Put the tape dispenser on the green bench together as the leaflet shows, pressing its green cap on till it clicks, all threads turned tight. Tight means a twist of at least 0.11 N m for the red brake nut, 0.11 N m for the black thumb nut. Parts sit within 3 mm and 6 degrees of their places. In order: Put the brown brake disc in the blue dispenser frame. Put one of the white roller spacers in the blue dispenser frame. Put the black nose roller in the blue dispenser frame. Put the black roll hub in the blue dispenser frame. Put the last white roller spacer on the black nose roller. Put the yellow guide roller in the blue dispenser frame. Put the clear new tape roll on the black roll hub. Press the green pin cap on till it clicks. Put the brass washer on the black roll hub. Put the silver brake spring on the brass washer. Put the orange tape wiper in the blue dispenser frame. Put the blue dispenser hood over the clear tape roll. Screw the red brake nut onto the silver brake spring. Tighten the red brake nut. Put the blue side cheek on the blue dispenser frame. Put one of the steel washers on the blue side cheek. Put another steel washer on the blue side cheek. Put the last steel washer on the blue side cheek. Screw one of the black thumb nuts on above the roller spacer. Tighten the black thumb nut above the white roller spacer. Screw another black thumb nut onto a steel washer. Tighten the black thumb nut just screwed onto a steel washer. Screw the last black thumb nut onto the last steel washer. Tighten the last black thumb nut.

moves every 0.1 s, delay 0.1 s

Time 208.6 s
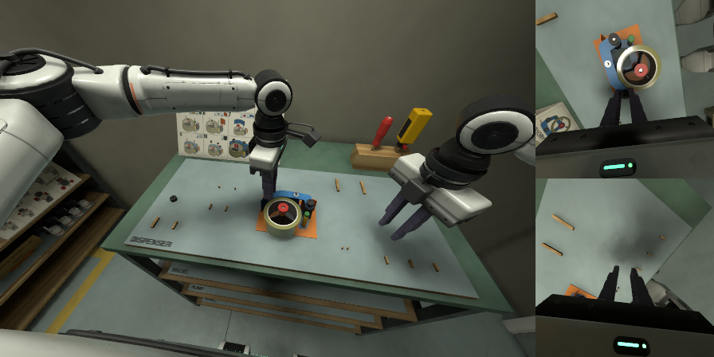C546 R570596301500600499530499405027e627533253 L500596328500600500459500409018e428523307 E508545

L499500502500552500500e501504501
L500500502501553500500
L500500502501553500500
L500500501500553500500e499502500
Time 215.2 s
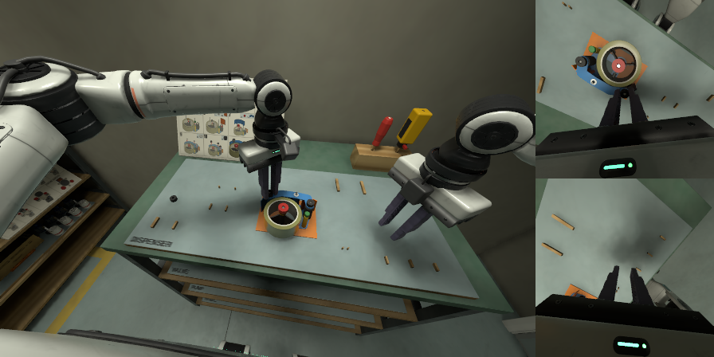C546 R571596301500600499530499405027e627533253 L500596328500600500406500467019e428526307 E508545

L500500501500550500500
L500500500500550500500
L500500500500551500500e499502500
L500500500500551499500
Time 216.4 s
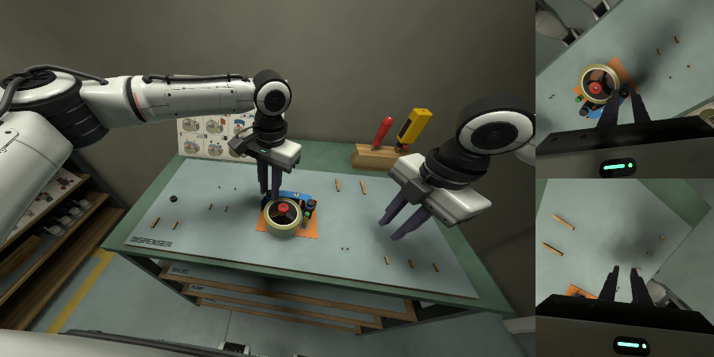C546 R570596301500600499530499405027e627533253 L500596329500600500407500538025e428527307 E508545

L500500500500447500500e499495499
L500500500500447500500
L500499500500446500500
L500500500500446500500e500494499
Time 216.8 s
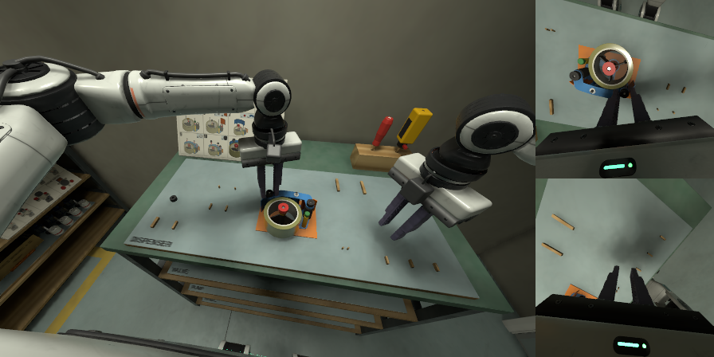C546 R570596301500600499530499405027e627533253 L500596328500600500409500458025e428525307 E508545

L500500500500446500500
L500500500500447500500
L500500500500447500500e501494499
L500500500500446500500
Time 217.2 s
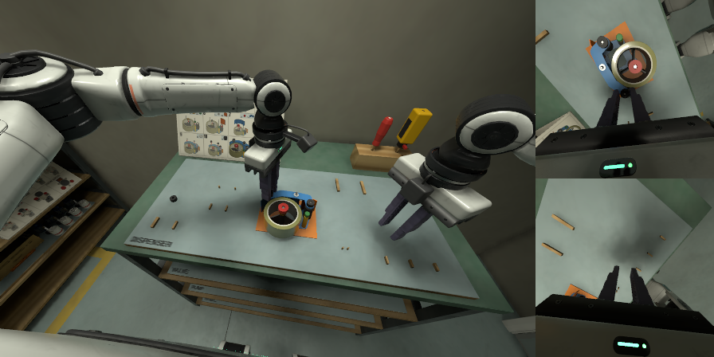C546 R570596301500600499530499405027e627533253 L500597328500600501469501405025e428523306 E508545

L500499500500446500500
L500499500500447500500e502494499
L500500500500447500500
L500500500500446500500
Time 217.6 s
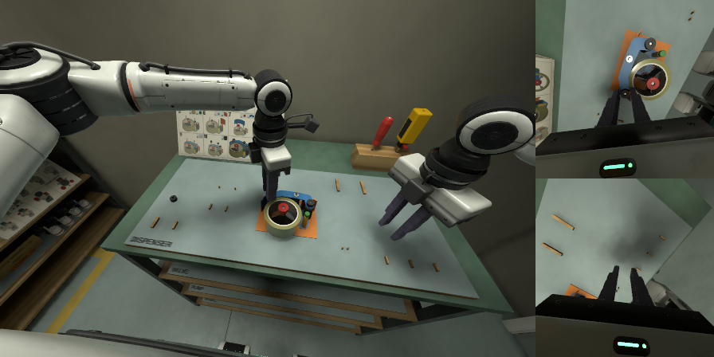C546 R571596301500600499530499405027e627533253 L500596328500600501539501408025e429521306 E508545

L500500500499446500500e503494499
L500500500499446500500
L500500500500446500500e501492498
L500500499500447500500
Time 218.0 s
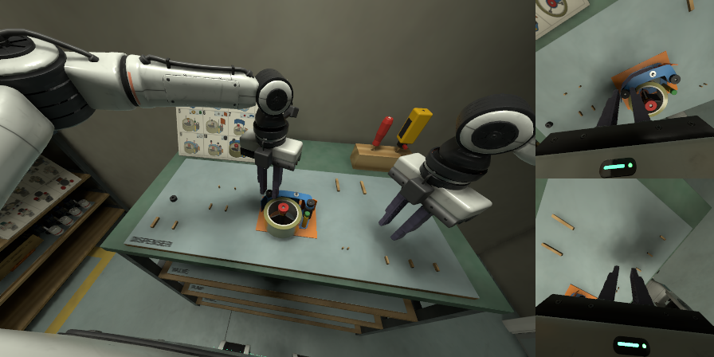C546 R570596301500600499530499405027e627533253 L500596328499600500597501477025e430517305 E508545

L500499500500447500500
L500500500500446500500e501492498
L500500500500446500500
L500499500501447500500e502490497
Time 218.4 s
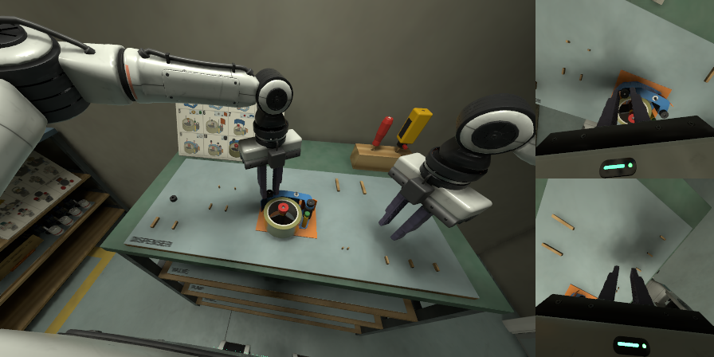C546 R570596301500600499530499405027e627533253 L500596328500600499583501555025e431514305 E508545

L500500500500450500484
L501500500500466500500
L500500500500484500500
hold
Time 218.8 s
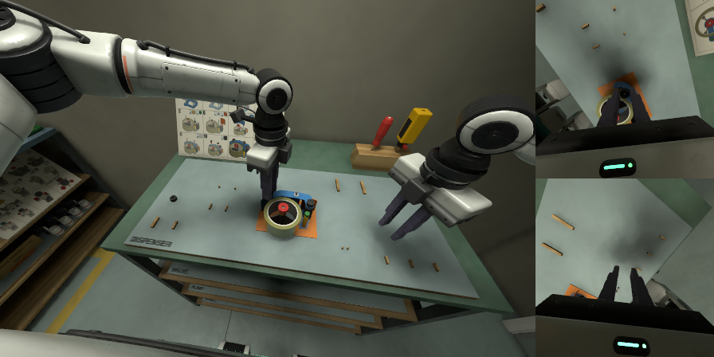C546 R570596301500600499530499405027e627533253 L500596328500600499536501593023e431512304 E508545

hold
hold
hold
hold
L500500500500521500500e499501500
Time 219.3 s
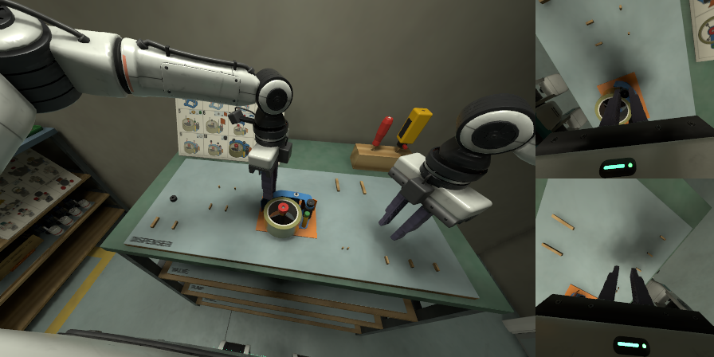C546 R570596301500600499530499405027e627533253 L500596328500600499534501594019e431512304 E508545

L500500500500543500500
L500500500500550500500
L500500501500550500500e497507502
L500500501500551500500
